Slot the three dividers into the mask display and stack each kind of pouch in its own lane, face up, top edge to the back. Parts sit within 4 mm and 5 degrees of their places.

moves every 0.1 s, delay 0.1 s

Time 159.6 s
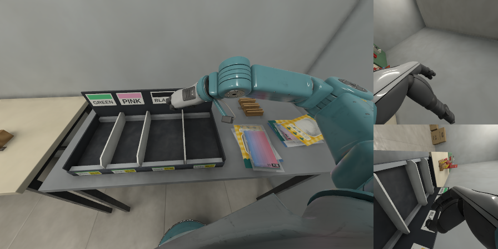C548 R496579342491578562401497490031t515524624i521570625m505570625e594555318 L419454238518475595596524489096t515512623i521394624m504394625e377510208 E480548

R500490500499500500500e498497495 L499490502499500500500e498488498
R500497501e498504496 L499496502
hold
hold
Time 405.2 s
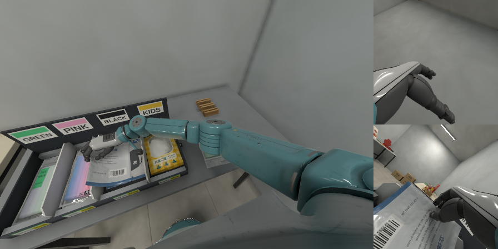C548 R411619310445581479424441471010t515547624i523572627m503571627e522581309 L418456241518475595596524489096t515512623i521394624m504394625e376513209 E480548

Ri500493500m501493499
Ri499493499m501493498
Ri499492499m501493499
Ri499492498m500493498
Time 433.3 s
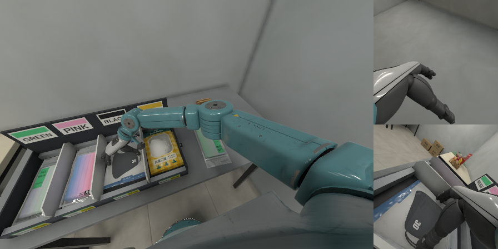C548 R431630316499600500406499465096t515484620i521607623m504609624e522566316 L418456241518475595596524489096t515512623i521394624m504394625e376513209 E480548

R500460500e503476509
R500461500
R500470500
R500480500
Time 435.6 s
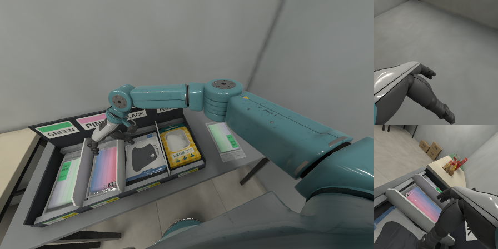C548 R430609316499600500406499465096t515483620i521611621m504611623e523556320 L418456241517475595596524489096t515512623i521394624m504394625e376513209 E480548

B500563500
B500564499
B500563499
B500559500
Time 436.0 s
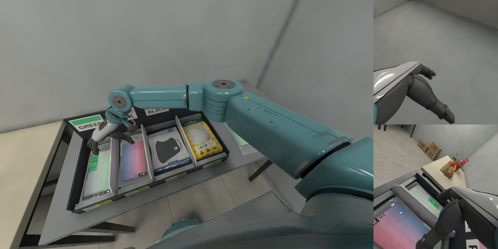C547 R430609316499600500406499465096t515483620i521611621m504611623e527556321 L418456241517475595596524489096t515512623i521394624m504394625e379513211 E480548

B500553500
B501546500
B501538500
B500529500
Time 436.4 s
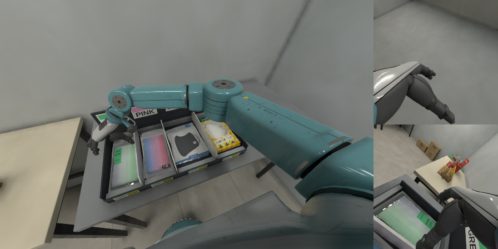C547 R431609316499600500406499465096t515483620i521611621m504611623e526556321 L418456241518475595596524488096t515512623i521394624m504394625e378513210 E480548

B500518500
B500507500
hold
hold
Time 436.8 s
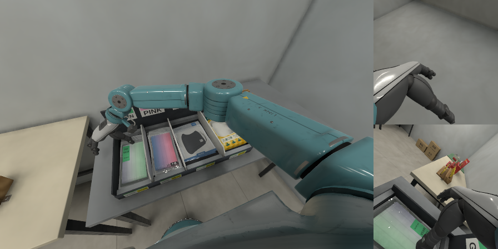C547 R431609316499600500406499465096t515483620i521611621m504611623e523556320 L418456241518475595596524488096t515512623i521394624m504394625e376513209 E480548

hold
hold
hold
hold
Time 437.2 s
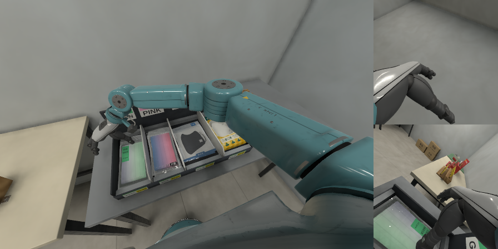C547 R431609316499600500406499465096t515483620i521611621m504611623e523556320 L418456241518475595596524489096t515512623i521394624m504394625e376513209 E480548

R508500502500504500500t500503501i500498501m500497501
R517501505500509500500t500505503i500495503m500494502
R531502511500516500500
R544503515500522500500t500504502i500494503m500496502
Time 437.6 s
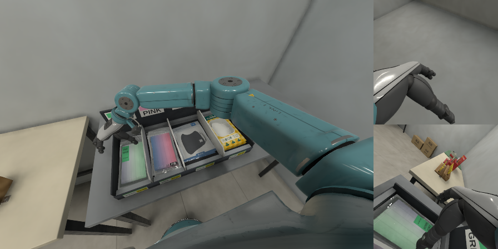C548 R436610317499600500403499474096t515485622i521609623m504607624e528555322 L418456241518475595596524489096t515512623i521394624m504394625e376513209 E480548

R553503516500526500500i500498501m500501500
R557503517499528501500t500508502i500495501m500498500
R558503517499529501500t500501500i500501500m500499500e557495504
R558504517499530500500t500508502i500494502m500495501
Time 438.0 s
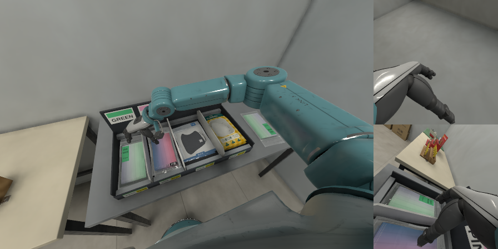C548 R458611325498600501401498513096t515492624i521603625m504605625e552552329 L418456241518475595596524488096t515512623i521394624m504394625e376513209 E480548

R557503518500530500500t500498499i500501500m500499500
R557503518500530500500t500498500i500499500
R557503518500530500500
R558503518499530499500i500501500e542501486
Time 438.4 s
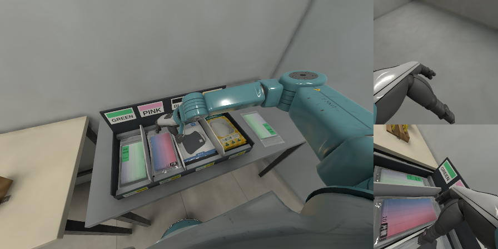C548 R487613334498600502420497560096t515491624i521602625m504604625e580554325 L418456241518475595596524488096t515512623i521394624m504394625e376513209 E480548

R557501519500530499500e539497485
R557501519500530500500e537498482
R558501518500530500500e535500480
R558501518500530499500e531497481
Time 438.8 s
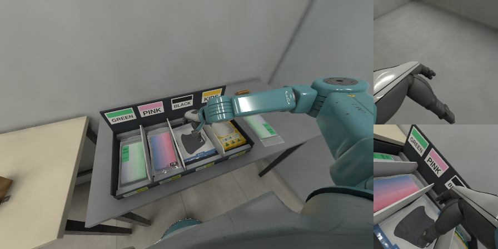C548 R512613343498600502454497589096t515490624i521603625m504604625e597554317 L418456241518475595596524488096t515512623i521394624m504394625e376513209 E480548

R557500518500529499500
R557500518500529499500
R557500518500530499500
R557500518501531500500
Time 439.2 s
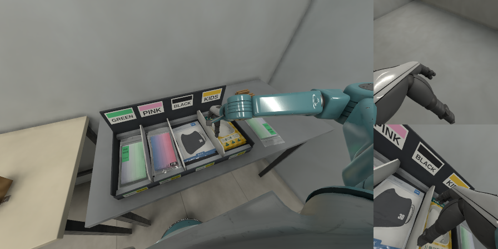C548 R534613350500600502491498600096t515490624i521603625m504604625e606552311 L418456241518475595596524489096t515512623i521394624m504394625e376513209 E480548

R557500518501531500500
R558501519500530499500
R557501519500530499500
R556503517500530499500e507495492
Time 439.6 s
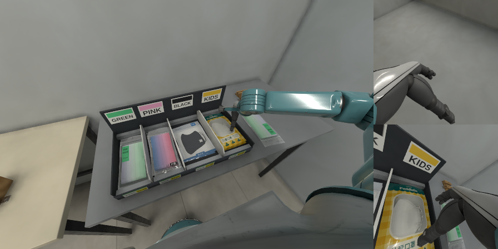C548 R559613358501600503537497593096t515490624i521603625m504604625e614551303 L418456241518475595596524489096t515512623i521394624m504394625e376513209 E480548

R555504517501530499500e503497496
R554506518501531499500e502499498
R554510517500531499500e499502501
R553512517500530499500e496502505
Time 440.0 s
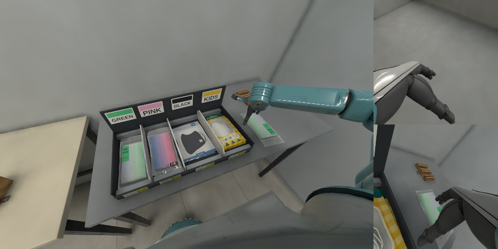C548 R586616367503600502578497562096t515490624i521603625m504604625e616550301 L418456241518475595596524489096t515512623i521394624m504394625e376513209 E480548

R549514516500528499500
R543513514501525499500
R532511510501519499500
R521507506501512499500
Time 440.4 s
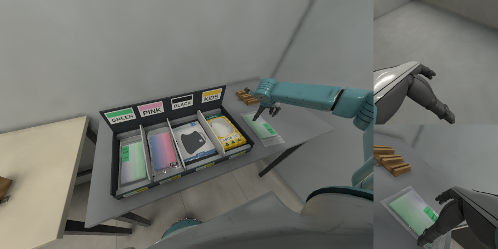C548 R604622373504600501595496530096t515490624i521603625m504604625e613552304 L418456241518475595596524489096t515512623i521394624m504394625e376513209 E480548

R509503503500505500500
R502501501500501500500
hold
hold
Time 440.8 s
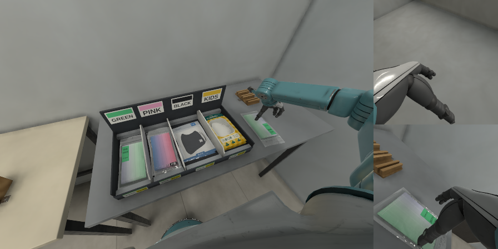C548 R607622374504600501597496525096t515490624i521603625m504604625e613553305 L418456241518475595596524489096t515512623i521394624m504394625e376513209 E480548

hold
R500508500
R501517500
R501526500
R501530500500501500500
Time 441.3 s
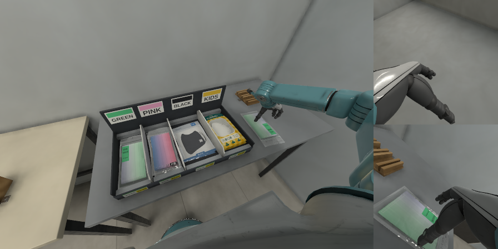C548 R607626374504600501597496525096t515490624i521603625m504604625e612554305 L418456241518475595596524489096t515512623i521394624m504394625e376513209 E480548

R501527500
R500521500
R500514499
R500509500
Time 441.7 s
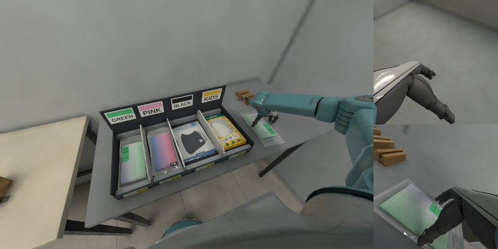C548 R607638374504600501597496524096t515490624i521603625m504604625e608559307 L418456241518475595596524489096t515512623i521394624m504394625e376513209 E480548

R500505500
hold
hold
hold
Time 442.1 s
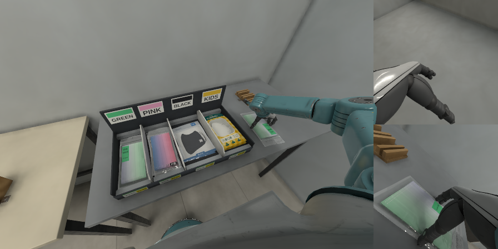C548 R607640374504600501597496524096t515490624i521603625m504604625e608559308 L418456241518475595596524489096t515512623i521394624m504394625e376513209 E480548

hold
Rt500504501i500497500m500497500
Rt500510500i500492500m500492500
Rt500514500i500487500m500487500
Rt500512500i500488500m500488500
Rt500512500i500488500m500488500
Rt500513500i500487500m500488500
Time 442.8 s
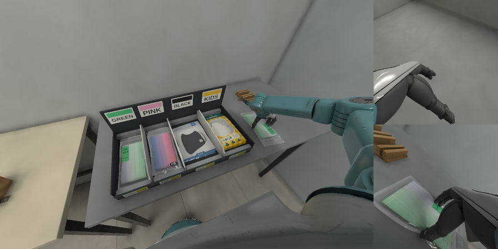C548 R607640374504600501597496524073t515503624i521590625m504591625e608559308 L418456241518475595596524489096t515512623i521394624m504394625e376513209 E480548

Rt500513500i500488500m500488500
Rt500512500i500488500m500488500
Rt500511500i500488500m500488500
Rt500510500i500488500m500488500
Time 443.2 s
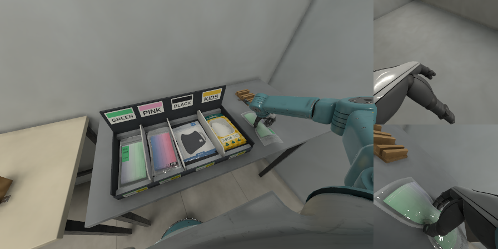C548 R607640374504600501597496524049t515514624i521577625m504579625e608559308 L418456241518475595596524489096t515512623i521394624m504394625e376513209 E480548

Rt500510500i500488500m500488500
Rt500510500i500494500m500489500
Rt500511500i500494500m500494500
Rt500502499i500497499m500498499
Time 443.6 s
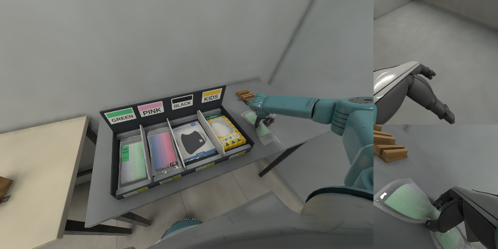C548 R607640374504600501597496524026t515524625i521564626m504565626e608559308 L418456241518475595596524489096t515512623i521394624m504394625e376513209 E480548

Rt501508498i500491498m500495498
Rt501514496i499487497m500492498
Rt502517496i499488497m500492498
Rt501512496i500492497
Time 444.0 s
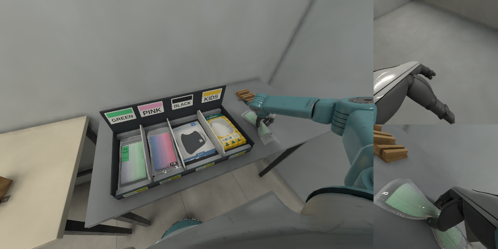C548 R607640374504600501597496524010t515532623i521556624m504559625e608559308 L418456241518475595596524489096t515512623i521394624m504394625e376513209 E480548

Rt501508498i500494498m500497499
Rt501505499i500495499m500498500
Rt500503499i500496499m500499500
Rt500502500i500497500
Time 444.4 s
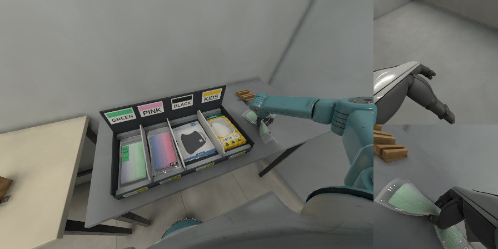C548 R607640374504600501597496524004t516535623i521553625m504555624e608559308 L418456241518475595596524489096t515512623i521394624m504394625e376513209 E480548

Rt500501500i500498500m500499500
Rt500499500i500499500
R500500500m500499501
R500497500
R500492500
R500483500t500500501i500500501
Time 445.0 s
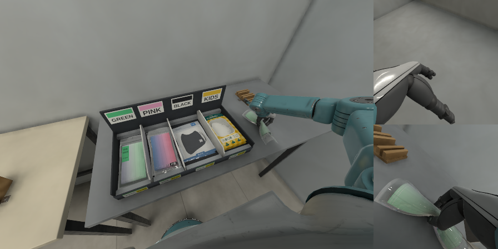C548 R607639374504600501597496524006t515533623i521553625m504555625e608559308 L418456241518475595596524489096t515512623i521394624m504394625e376513209 E480548

R501474500500500501500
R501465500500500502500
R501461500499500503500t500502500m500499500e509483494
R500468500i500498500
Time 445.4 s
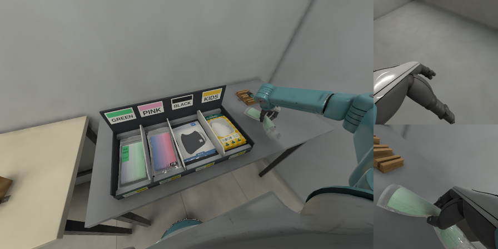C548 R607626373502600501597498524007t515532625i521554626m504555625e612555305 L418456241518475595596524489096t515512623i521394624m504394625e376513209 E480548

R500479500
R500490500500500501500i500498499m500498499
Rt500502500m500498500
hold
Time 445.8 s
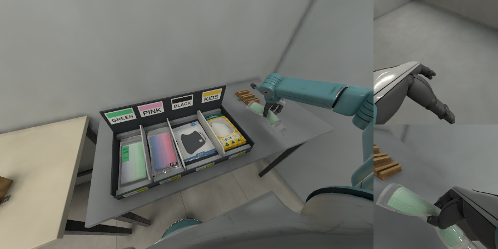C548 R607619373500600500597500524005t515533625i521552626m504554625e614551304 L418456241518475595596524489096t515512623i521394624m504394625e376513209 E480548

R500500501
Ri500498500
R500500500t500502499
hold
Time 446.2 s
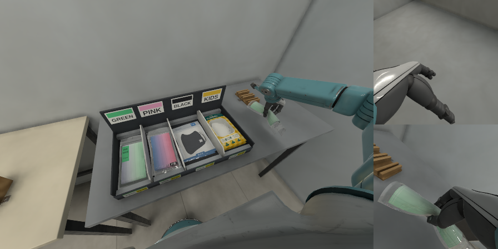C548 R607619374500600500597500525005t515533625i522553626m504553626e614551304 L418456241518475595596524489096t515512623i521394624m504394625e376513209 E480548

Rt500503499m500499499
hold
hold
hold
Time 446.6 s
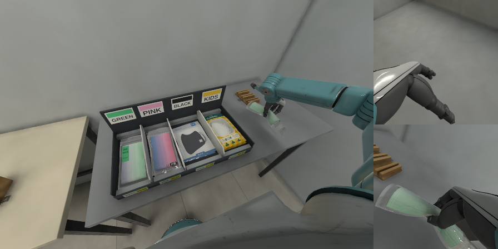C548 R607619374500600500597500524004t515534624i522552626m504553625e614551304 L418456241518475595596524489096t515512623i521394624m504394625e376513209 E480548

Rt500502500
hold
hold
hold
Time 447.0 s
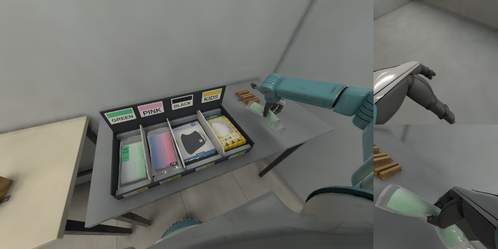C548 R607619374500600500597500524004t515534625i522552626m504553625e614551304 L418456241518475595596524489096t515512623i521394624m504394625e376513209 E480548

hold
Rm500499500
hold
hold
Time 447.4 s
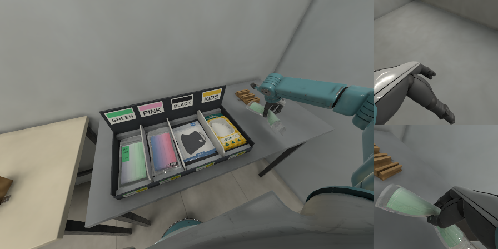C548 R607619374500600500597500524004t515534625i522552626m504553625e614551304 L418456241518475595596524489096t515512623i521394624m504394625e376513209 E480548

hold
hold
hold
hold
hold
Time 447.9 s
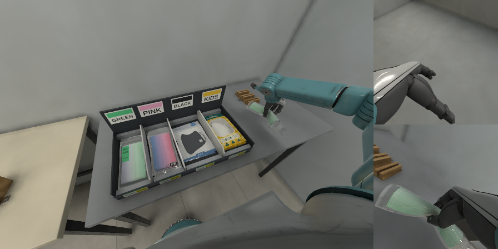C548 R607619374500600500597500524004t515534625i522552626m504553625e614551304 L418456241518475595596524489096t515512623i521394624m504394625e376513209 E480548

hold
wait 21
R494494498500496500500
R486487496500491500500
R476477493500484500500
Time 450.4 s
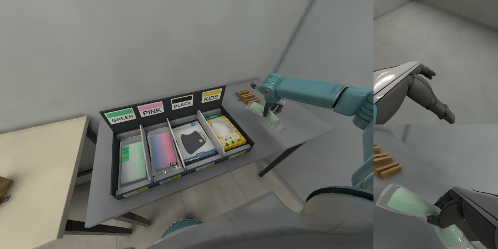C548 R606618373500600500596500527004t515534625i522552626m504553625e614551303 L418456241518475595596524489096t515512623i521394624m504394625e376513209 E480548

R467469490500477500500i499498499
R459467488500472500500
R456470487500470500500
R455479486499469500500
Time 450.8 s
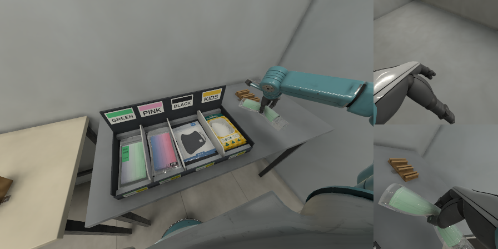C548 R590604369500600501580499560004t515534625i521552625m504553625e619547298 L418456241518475595596524489096t515512623i521394624m504394625e376513209 E480548

R453486486499469500500
R452492486499469501500
R452496486500469501500
R451501485500469500500
